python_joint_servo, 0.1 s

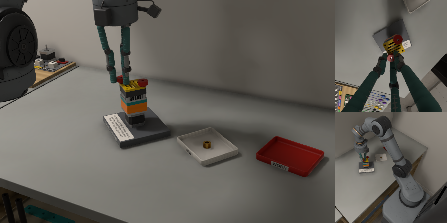R joints 25 -31 32 100 -15 56 -166, 578 -32 142, 0 0 -100, -40 -92 0, 23. Torso joints 817. Base. Camera -217 -584 535, 78 42 -46, 46 -89 -3
arm.servo_j([0.443, -0.537, 0.564, 1.746, -0.263, 0.976, -2.894])
arm.gripper.move(0.023)
torso.move(0.817)
base.move(0.000, 0.000, 0.000)

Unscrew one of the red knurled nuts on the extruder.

arm.servo_j([0.443, -0.535, 0.566, 1.743, -0.263, 0.978, -2.901])
arm.gripper.move(0.015)
